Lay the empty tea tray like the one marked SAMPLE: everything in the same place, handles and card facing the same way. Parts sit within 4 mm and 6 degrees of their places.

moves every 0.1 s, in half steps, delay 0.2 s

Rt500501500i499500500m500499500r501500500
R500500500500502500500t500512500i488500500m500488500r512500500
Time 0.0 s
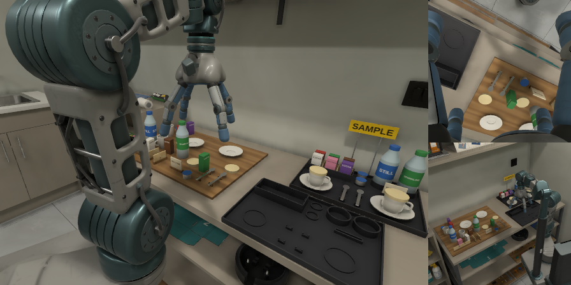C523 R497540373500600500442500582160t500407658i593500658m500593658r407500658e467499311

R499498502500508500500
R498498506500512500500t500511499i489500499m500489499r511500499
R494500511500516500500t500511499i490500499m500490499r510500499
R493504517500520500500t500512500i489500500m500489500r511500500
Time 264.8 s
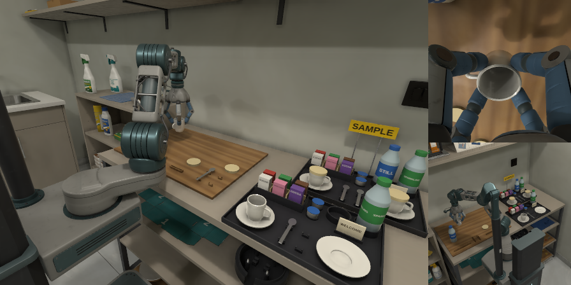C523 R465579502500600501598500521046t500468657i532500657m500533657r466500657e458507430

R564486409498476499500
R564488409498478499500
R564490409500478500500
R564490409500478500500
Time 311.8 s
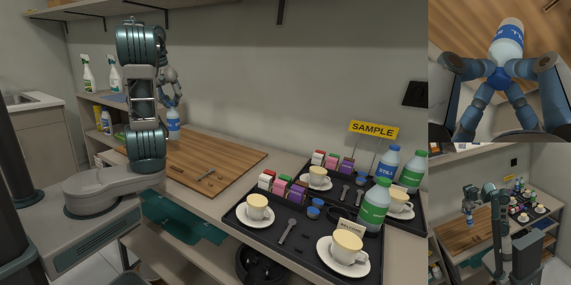C523 R464551472517596523420500560023t500479657i521500657m500521657r477500657e456499392

R579488422499512497500
R579490422499512497500
R579492422497512497500
R579492422497512497500
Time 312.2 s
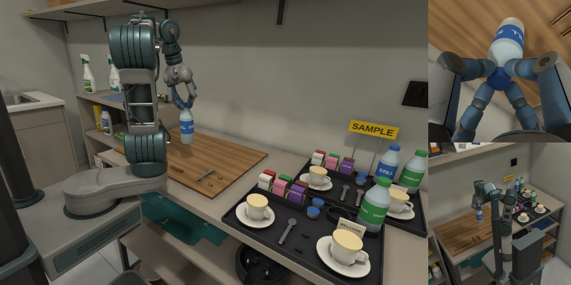C523 R481548456519596521425501566023t500479657i521500657m500521657r477500657e458500381

R577492422497514497500
R578492420497514497500e494496465
R575494421495512496500
R576494419495512496500
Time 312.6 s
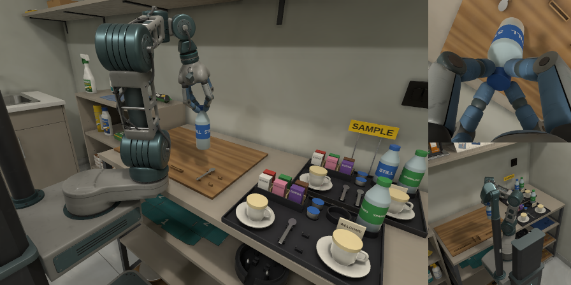C523 R497546439523596517432503573023t500479657i521500657m500521657r477500657e456500372

R575494421495514496500
R577496422495514496500
R578496420497514497500i471499483m500471482r528499484
R577496422497514497500
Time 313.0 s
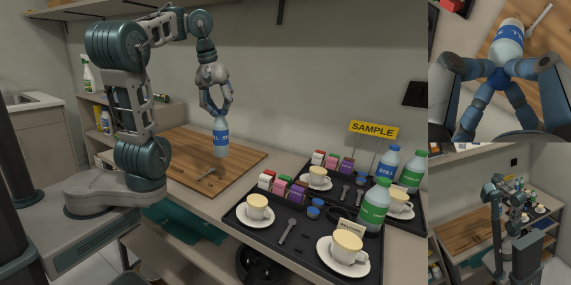C523 R513545422525596511439507579023t500479657i521500657m500521657r477500657e454499368

R577498422497514497500
R579498424497514497500
R579498422497516497500
R580498425499516497500
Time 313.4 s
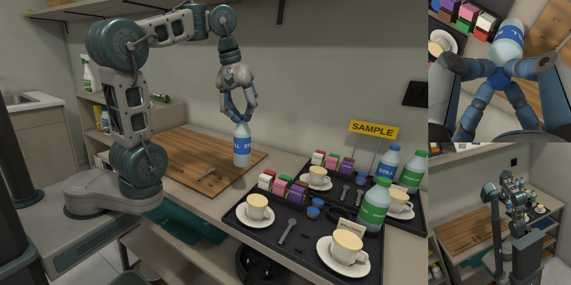C523 R530545405527596506447509584023t500479657i521500657m500521657r477500657e456499367

R581500429499516497500
R584502428501516498500
R588504435501516498500
R591506439501518498500
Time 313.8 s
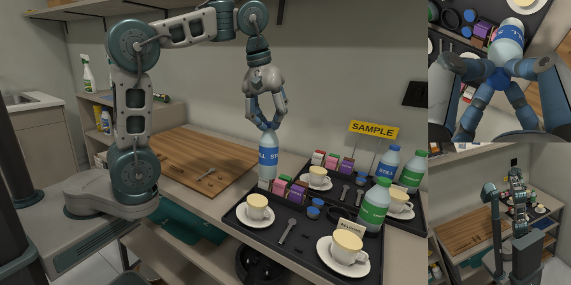C523 R548545389528596502457510590023t500479657i521500657m500521657r477500657e465500368

R595508446503518497500
R597512453503518497500
R601516461505520497500
R606520477507522498500e610558522
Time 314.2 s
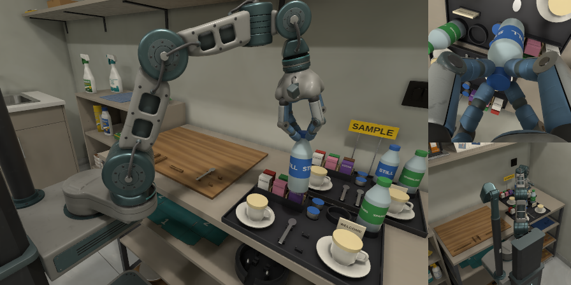C523 R568548376528596500469509595023t500479657i521500657m500521657r477500657e482505369

R605528493507522498500e613568527
R599536504507522498500i472499484r528499485e606576536
R580542513507520498500i472499484r528499485e585576529
R560546517505516497500i472499484r528499485e563572520
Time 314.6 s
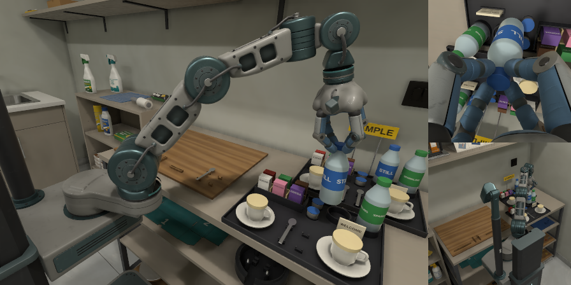C523 R589554373528596501485503599023t500479657i521500657m500521657r477500657e505519374

R536540511503512497500i472499484r528499485e536544511
R517532507503506497500i472499484r528499485e513526504
R505516506i472499484r528499485e504510501
R500504500501502498500i472499484r528499485e500502500
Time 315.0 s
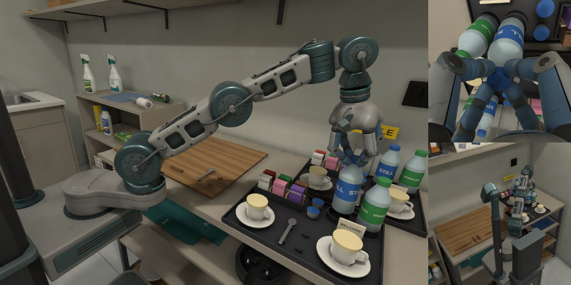C523 R598563375529596502493500600023t500479657i521500657m500521657r477500657e514530377

Ri472499484r528499485e497496501
Ri472499484r528499485
R500496500i472499484r528499485
R504496501497500501500i472499484r528499485
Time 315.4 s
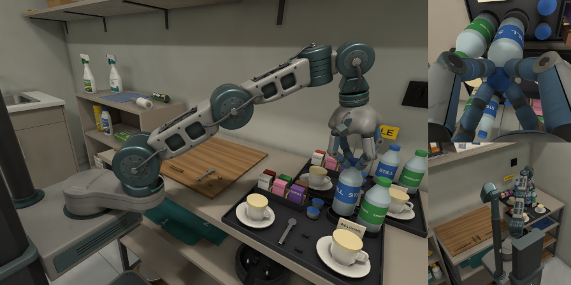C523 R598564375529596502494500600023t500479657i521500657m500521657r477500657e514530377

R501496503494500505500i472499484r528499485
R498498506498500506500i472499484r528499485
R495502503503500505500i472499484r528498485e527550488
Ri472498483r528498484
